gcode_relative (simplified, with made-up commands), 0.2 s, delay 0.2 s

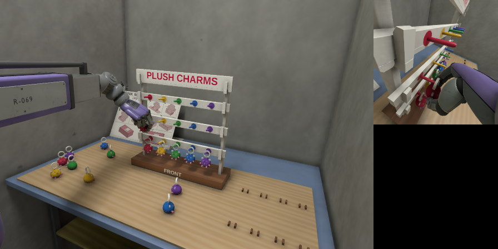R 731 92 211, 36 7 -93, 18 -98 0, 31, tips 15 23 122, 24 69 123, 6 69 123, -8 29 65, -17 31 57. Base. Camera 16 -500 515, 84 46 -30, 49 -87 4

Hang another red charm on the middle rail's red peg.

G91 G1 X7.9 Y0.1 Z-5.2 A-0.3 B-0.1 C0.4 S16.4
M100 (thumb) -1.1 -2.0 0.4
M100 (middle) 0.1 1.2 0.5
